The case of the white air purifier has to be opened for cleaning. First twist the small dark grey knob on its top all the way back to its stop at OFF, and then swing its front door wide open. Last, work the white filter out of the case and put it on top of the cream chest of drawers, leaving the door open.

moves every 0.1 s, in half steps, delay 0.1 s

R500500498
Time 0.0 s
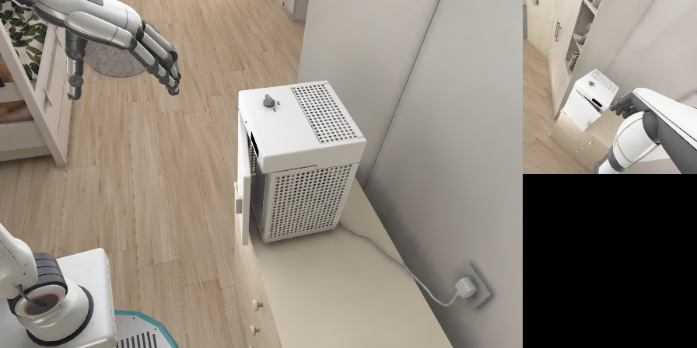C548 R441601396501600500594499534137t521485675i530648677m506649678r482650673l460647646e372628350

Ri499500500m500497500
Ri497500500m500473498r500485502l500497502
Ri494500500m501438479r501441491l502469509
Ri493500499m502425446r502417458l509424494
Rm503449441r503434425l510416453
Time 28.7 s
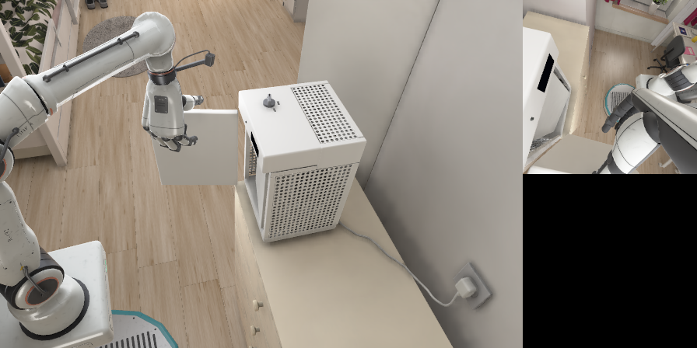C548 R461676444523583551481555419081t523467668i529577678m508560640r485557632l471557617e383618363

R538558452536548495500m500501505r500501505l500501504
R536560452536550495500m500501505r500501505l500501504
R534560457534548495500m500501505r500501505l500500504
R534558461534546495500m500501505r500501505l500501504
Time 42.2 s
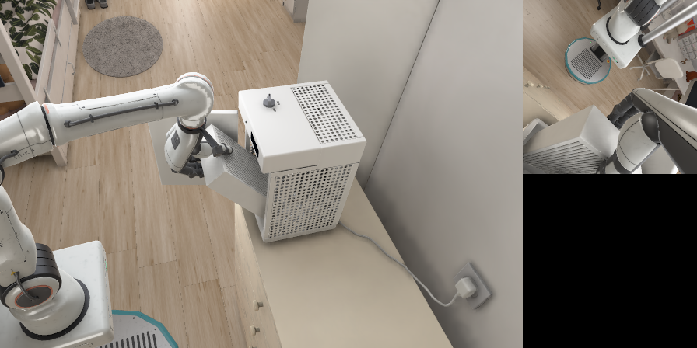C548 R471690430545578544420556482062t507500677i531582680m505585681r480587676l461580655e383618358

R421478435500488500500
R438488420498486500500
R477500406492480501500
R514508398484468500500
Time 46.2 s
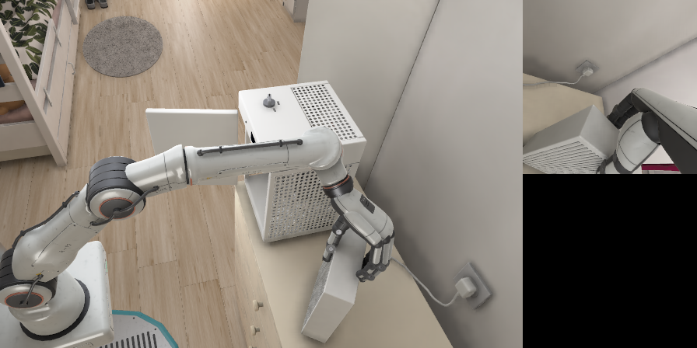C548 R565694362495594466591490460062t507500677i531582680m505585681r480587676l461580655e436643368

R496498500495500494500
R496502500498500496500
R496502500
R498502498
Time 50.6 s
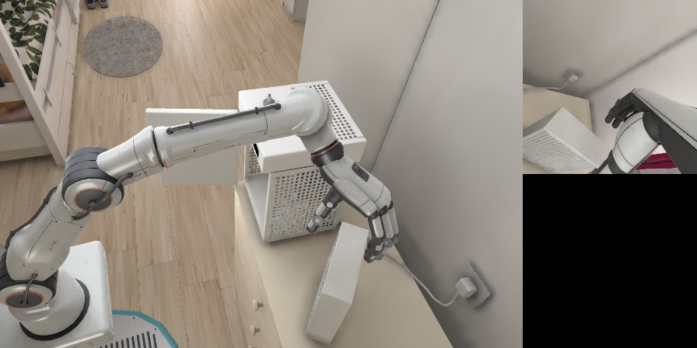C548 R557668360498593464591486460110t522473671i530604678m506604678r482605673l461608655e428635367

hold
hold
hold
hold
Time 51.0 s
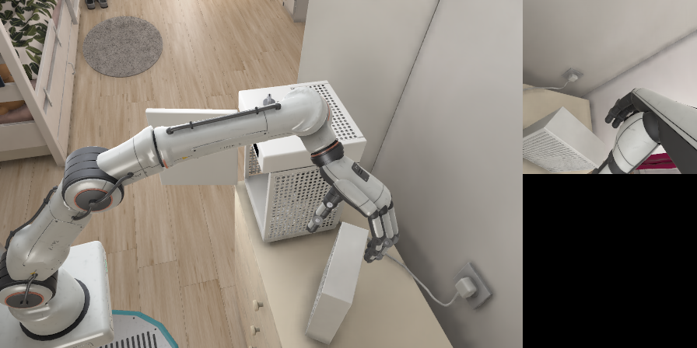C548 R557668360498593464591486460110t522473671i530604678m506604678r482605673l461608655e428635367

done
